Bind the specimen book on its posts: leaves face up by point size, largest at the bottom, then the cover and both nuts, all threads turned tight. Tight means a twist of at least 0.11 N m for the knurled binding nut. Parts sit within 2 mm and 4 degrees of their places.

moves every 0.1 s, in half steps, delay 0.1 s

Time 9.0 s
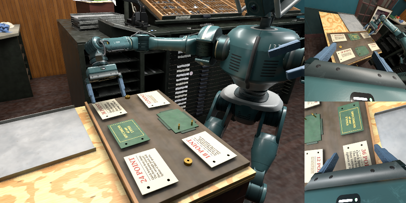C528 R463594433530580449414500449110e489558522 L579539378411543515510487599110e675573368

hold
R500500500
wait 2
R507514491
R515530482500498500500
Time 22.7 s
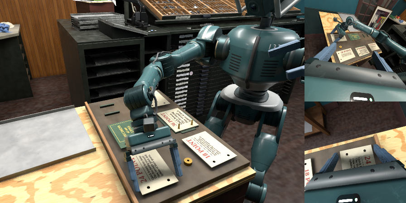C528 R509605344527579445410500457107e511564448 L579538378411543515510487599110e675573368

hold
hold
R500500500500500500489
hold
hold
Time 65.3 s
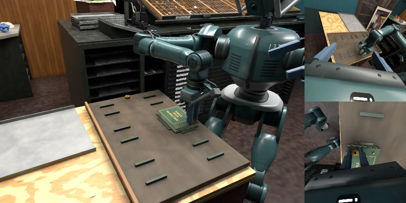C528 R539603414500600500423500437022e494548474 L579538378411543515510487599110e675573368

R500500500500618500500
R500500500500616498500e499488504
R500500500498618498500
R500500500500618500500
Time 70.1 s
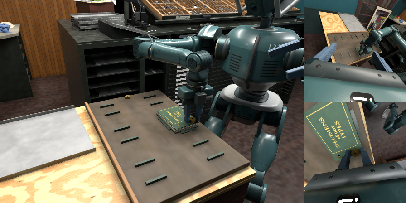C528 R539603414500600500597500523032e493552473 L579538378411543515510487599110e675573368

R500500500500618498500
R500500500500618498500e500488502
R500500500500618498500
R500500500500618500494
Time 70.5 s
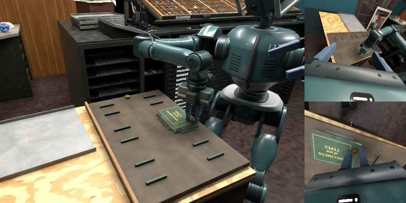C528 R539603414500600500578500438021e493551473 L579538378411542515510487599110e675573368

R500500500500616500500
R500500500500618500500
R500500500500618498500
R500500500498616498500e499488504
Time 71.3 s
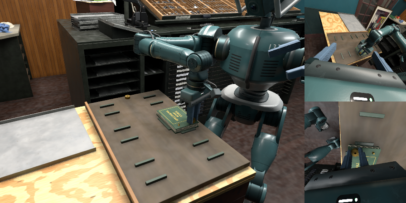C528 R539603413500600500422500437021e494549473 L579538378411543515510487599110e675573368

R500500500498616498500
R500500500498618498500e499490504
R500500500500618498500
R500500500500618498500
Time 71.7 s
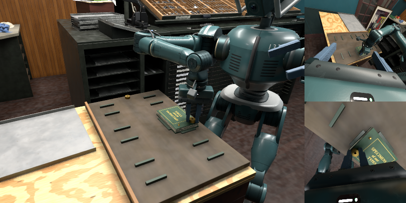C528 R539603413500600500402500522021e494547474 L579538378411542515510487599110e675573368

R500500500500618498500
R500500500500618498500
R500500500500618500500e502486500
R500500500500618500500
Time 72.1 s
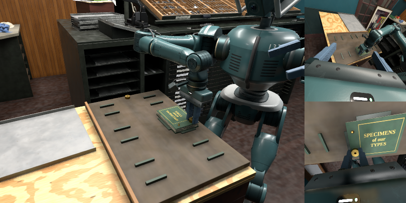C528 R539603414500600500456500590021e494546474 L579539378411543515510487599110e675573368

R500500500498618498500
R500500500498618498500
R500500500500608500500
R500500500500568500500
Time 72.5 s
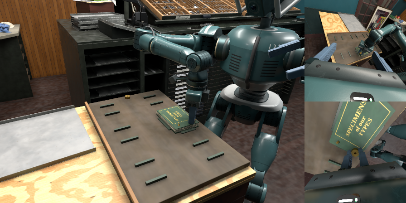C528 R539603414500600500542500591021e494544474 L579538378411543515510487599110e675573368

hold
hold
hold
R500500500500450500510
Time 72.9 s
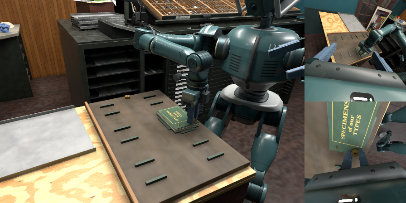C528 R539603414500600500559500581021e494544474 L579538378411542515510487599110e675573368

R500500500500400500500e500502500
R500500500500384500500
R500500500500384502500
R500500500500384502500
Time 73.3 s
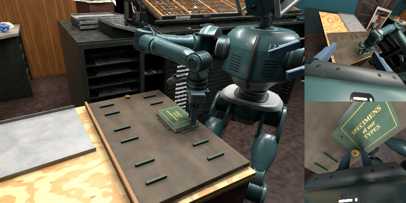C528 R539603414500600500492500600031e494545474 L579538378411542515510487599110e675573368

R500500500500382500500
R500500500500382500500
R500500500500382502500e500504498
R500500500500382502500
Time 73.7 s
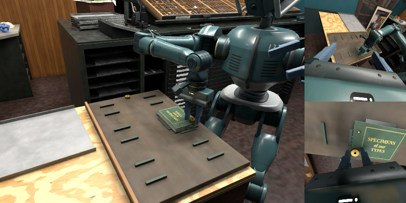C528 R539603414500600500417500556031e494547474 L579538378411543515510487599110e675573368

R500500500500382500500
R500500500500384500500
R500500500500384502500e500500500
R500500500500382502500
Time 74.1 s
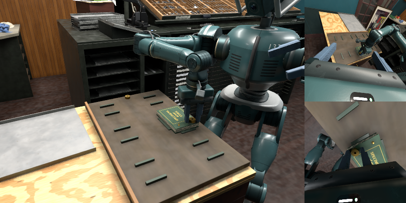C528 R539603414500600500404500471031e493549474 L579539378411543515510487599110e675573368

R500498500500382500500
R500500500502382500500
R500500500500382502500
R500500500500382502500
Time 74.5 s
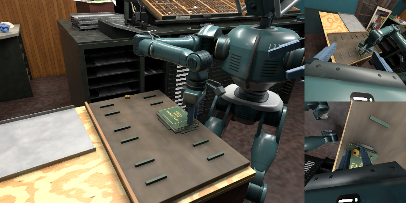C528 R539603413500600500463500407031e493550473 L579538378411543515510487599110e675573368

R500500500500382500500e500502500
R500500500500384500500
R500500500500384502500
R500500500500382502500
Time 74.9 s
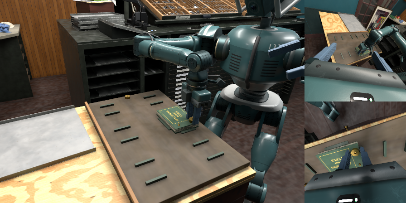C528 R539603414500600500549500413031e493551474 L579538378411542515510487599110e675573368

R500500500500382500500
R500500500502382500500e500496500
R500500500500382502500
R500498500500384502500
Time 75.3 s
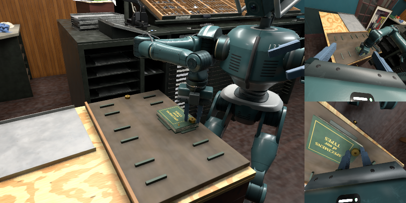C528 R539603413500600500599500485031e493551473 L579539378411543515510487599110e675573368

R500500500500392502500
R500500500500432500500
R500500500
hold
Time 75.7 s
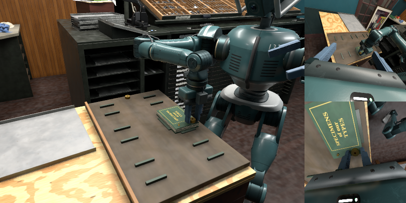C528 R539603414500600500588500547031e493552473 L579538378411543515510487599110e675573368

R500500500500500500500
hold
R500500500500508500487
R500500500500550500500
R500502500500594500500
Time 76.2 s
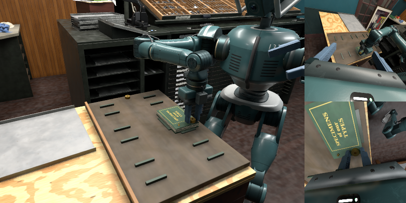C528 R539603414500600500592500540025e493552473 L579538378411542515510487599110e675573368

R500502500500614500500
R500502500500616498493e500488502
R500502500500618498500
R500502500500618498500
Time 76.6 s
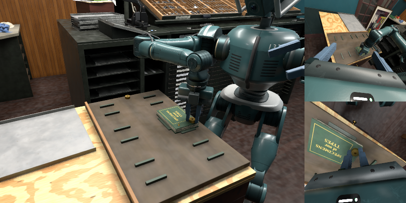C528 R539603414500600500590500457021e493551473 L579538378411542515510487599110e675573368

R500502500500618498500
R500502500500618498500
R500502500500618500500
R500502500500616500500
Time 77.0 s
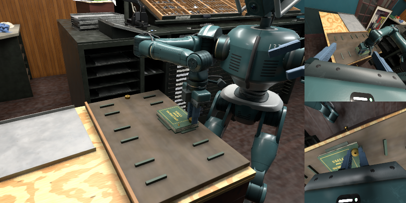C528 R539603413500600500523500403021e493551473 L579539378411542515510487599110e675573368

R500502500498616498500e499490504
R500502500498618500500
R500502500500618500500
R500502500500618498500
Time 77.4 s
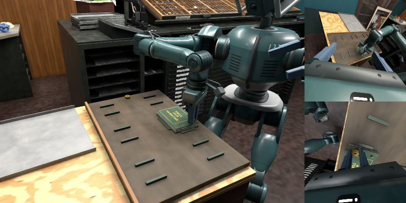C528 R539603413500600500438500421021e494549473 L579538378411542515510487599110e675573368

R500502502500618498500
R500502502500618498500e500494502
R500502500500616498500
R500502500500616498500
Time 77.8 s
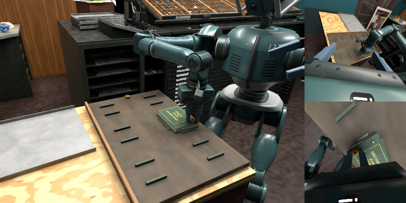C528 R539603413500600500400500499021e494548473 L579538378411542515510487599110e675573368

R500502500500618498500e499488504
R500502500500618498500
R500502500500616500500
R500502500500618500500
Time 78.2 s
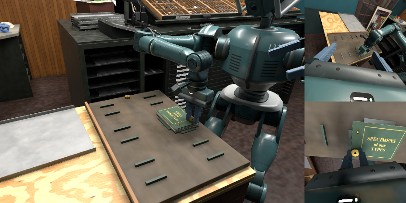C528 R539603413500600500436500577021e494546474 L579538378411542515510487599110e675573368

R500502500500618498500
R500502500498618498500
R500502500498618498500
R500502500500608498500e502488500
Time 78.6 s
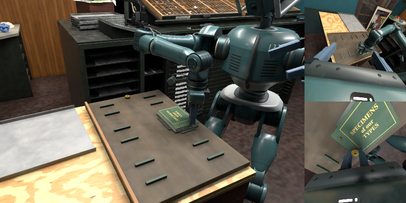C528 R539603414500600500521500598021e494545474 L579538378411542515510487599110e675573368

R500502500500568500500
hold
hold
R500502500500500500500
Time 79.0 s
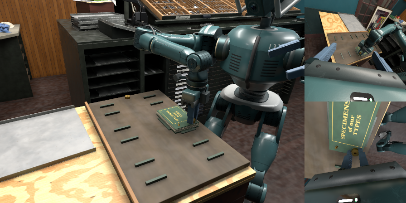C528 R539603414500600500559500581021e494543474 L579538378411542515510487599110e675573368

hold
R500502500500490500510
R500500500500448500500
R500500498500406500500
R500500498500386502500
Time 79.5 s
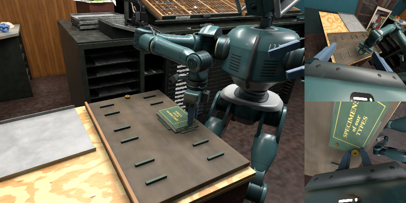C528 R539604414500600500535500594031e494544474 L579539378411543515510487599110e675573368

R500500500500382502500
R500500500500382500500
R500500500500384500500
R500500500500384502500e500500500
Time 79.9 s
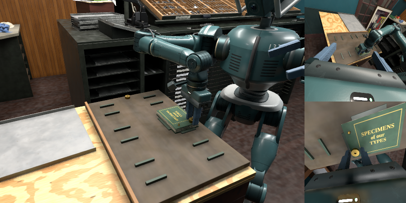C528 R539604413500600500449500586031e494547474 L579538378411543515510487599110e675573368

R500500500500384502500
R500498500500382500500
R500500500500382500500
R500500500500384502500
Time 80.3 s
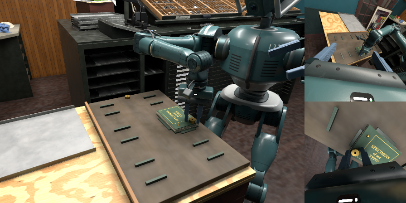C528 R539603413500600500401500514031e494548474 L579538378411543515510487599110e675573368

R500500500500384502500
R500500500500382500500e500500500
R500500500500382500500
R500500500500384502500
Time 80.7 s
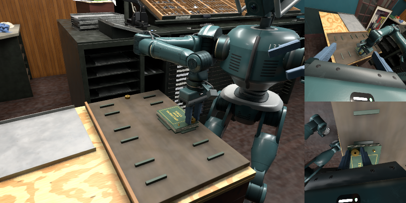C528 R539603413500600500427500432031e493549473 L579538378411543515510487599110e675573368

R500500500500382502500
R500500500500382500500
R500500500502384500500
R500500500500384502500
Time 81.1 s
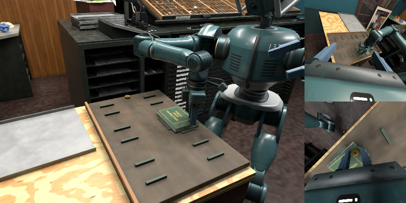C528 R539603414500600500507500400031e493551473 L579538378411542515510487599110e675573368

R500500500500382502500e500500500
R500500502502382500500
R500500500502382500500
R500500500500384500500
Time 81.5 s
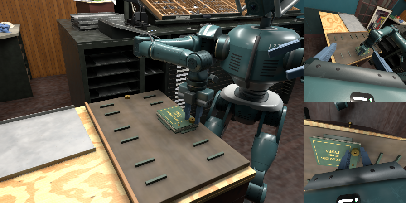C528 R539603414500600500583500444031e493551473 L579538378411542515510487599110e675573368

R500500500500384500500
R500500500500382502500e500498500
R500500500500390502500
R500498500500432500500
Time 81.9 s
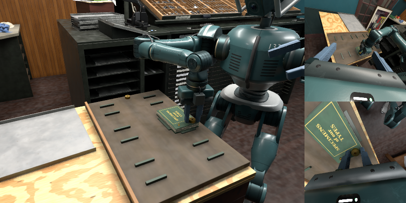C528 R539603414500600500596500528031e493552473 L579539378411543515510487599110e675573368

R500500500500476500500
hold
hold
R500500500500500500487
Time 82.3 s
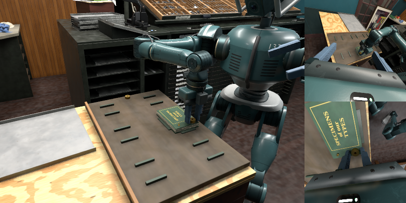C528 R539603414500600500588500547031e493552473 L579538378411543515510487599110e675573368

hold
hold
R500500500500502500492
R500500500500510500500
